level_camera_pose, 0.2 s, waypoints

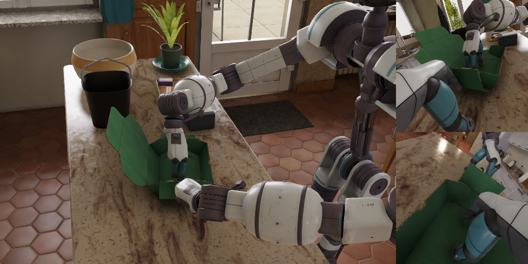R -35 915 1123, 0 100 0, 5 0 -100, 38, tips 24 17 154, 21 98 155, 9 55 93. L 16 877 923, 8 93 35, 71 20 -68, 50, tips 21 -9 153, 21 -104 154, 9 -54 93. Base. Camera 938, 2 55 84, 100 -3 0
R491729531500600500505500400038t500500500i500500500m500500500 L504719481508593535571520432050t500500500i500500500m500500500 B500500500

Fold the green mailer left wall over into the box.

R491734531500600500505500400023t498506500i501495500 L502717483506593537564525427045t500496500i500502500
